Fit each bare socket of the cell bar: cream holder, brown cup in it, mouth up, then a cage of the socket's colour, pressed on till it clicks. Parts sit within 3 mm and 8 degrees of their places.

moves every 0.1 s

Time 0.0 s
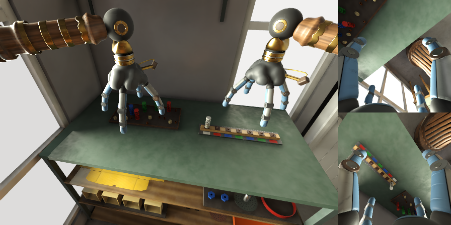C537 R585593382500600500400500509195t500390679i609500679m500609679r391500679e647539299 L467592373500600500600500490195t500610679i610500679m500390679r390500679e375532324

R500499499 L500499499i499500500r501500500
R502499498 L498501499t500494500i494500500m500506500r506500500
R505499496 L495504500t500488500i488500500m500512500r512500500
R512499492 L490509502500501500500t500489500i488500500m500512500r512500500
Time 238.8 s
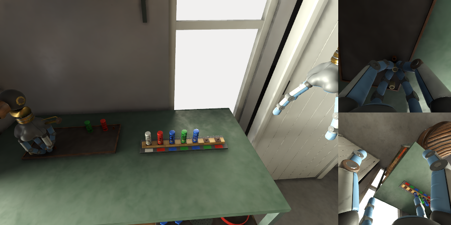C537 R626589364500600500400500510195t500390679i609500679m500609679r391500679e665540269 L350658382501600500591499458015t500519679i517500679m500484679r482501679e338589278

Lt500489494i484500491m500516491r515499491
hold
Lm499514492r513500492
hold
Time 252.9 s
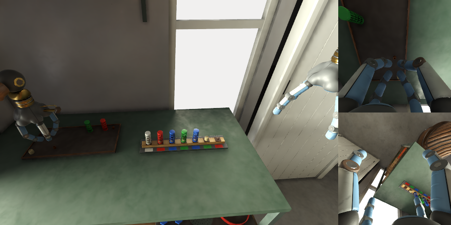C537 R626588363500600500400500510195t500390679i609500679m500609679r391500679e665540269 L357639385500600500576500435028t500524679i524500679m500476679r477500678e338580282

hold
L502499499
hold
hold
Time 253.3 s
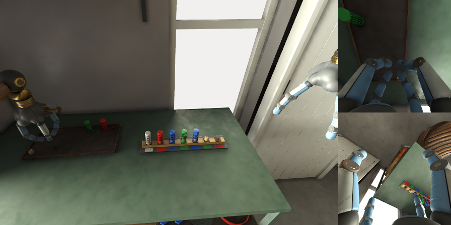C537 R626588363500600500400500510195t500390679i609500679m500609679r391500679e665540269 L357639385500600500576501435028t500524679i524500679m500476679r477500678e338580282

L500502499t500498500i498500500m500502500r502500500
L500507499t500497499i495500498m500505498r503500499
L500514499t500498500i498500500m500502500r501500500
L500520499t500497499i495500498m500505498r504500499
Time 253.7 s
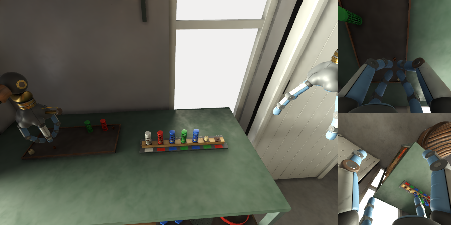C537 R626588364500600500400500510195t500390679i609500679m500609679r391500679e665540269 L357643385500600500576500435023t500522678i521500678m500480678r478500678e338582282

L500524499t500500501i501500501m500499501r500500501e502512501
L500527499e502512500
L500524499
L500519499
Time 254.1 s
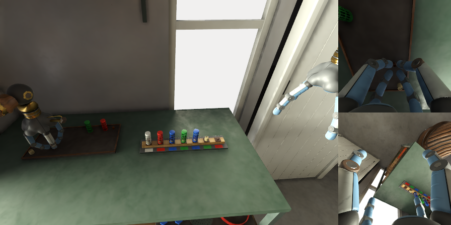C537 R626588363500600500400500510195t500390679i609500679m500609679r391500679e665540269 L357654385500600500576500435023t500522679i521500679m500479679r479500679e339588282

L501512499m500499500
L501507499
hold
hold
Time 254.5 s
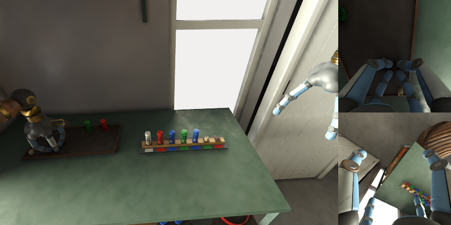C537 R626588363500600500400500510195t500390679i609500679m500609679r391500679e665540269 L357658385500600500576500435024t500522679i521500679m500478679r479500679e339590282

hold
L500499499
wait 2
Lt500496500i497500500m500503500r503500500
Lt500494500i495500500m500505500r505500500
Lt500494500i494500500m500505500r505500500
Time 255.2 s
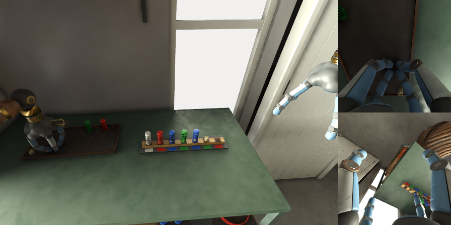C537 R626588363500600500400500510195t500390679i609500679m500609679r391500679e665540269 L357658385500600500576500435019t500518679i519500679m500480679r481500679e339590281

Lt500494500i494500500m500506500r506500500
Lt500494500i494500500m500506500r506500500
Lt500494500i494500500m500506500r506500500
Lt500498499i498500499m500502499r502500499
